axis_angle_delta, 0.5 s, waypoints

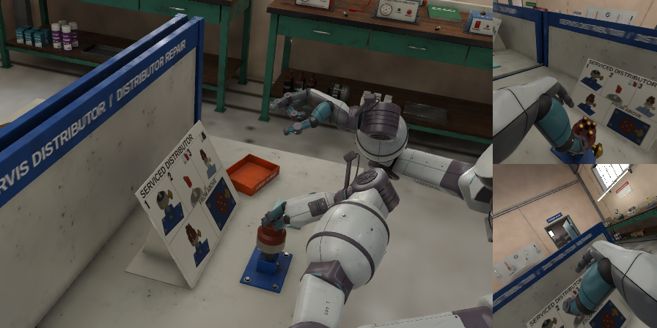R 705 -180 395, 78 54 -32, 61 -76 23, 45, tips 22 13 153, 21 103 154, 8 54 93. L 645 -11 212, 47 -48 -74, -71 -70 0, 50, tips 22 -10 153, 22 -106 154, 9 -54 93. Camera 505 1035 1005, 19 -83 -53, -96 -27 8

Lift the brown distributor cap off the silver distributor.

right position: 0.1 0.0 0.0; gripper: 4.5; thumb: 0.0 0.0 0.0; index: 0.0 0.0 0.0; middle: 0.0 0.0 0.0
left position: 2.7 -2.8 -5.5; rotation: -0.64 -0.65 0.41 0.1; gripper: 4.7; thumb: 0.0 -0.3 0.0; index: 0.0 0.2 0.0; middle: 0.0 0.0 0.0
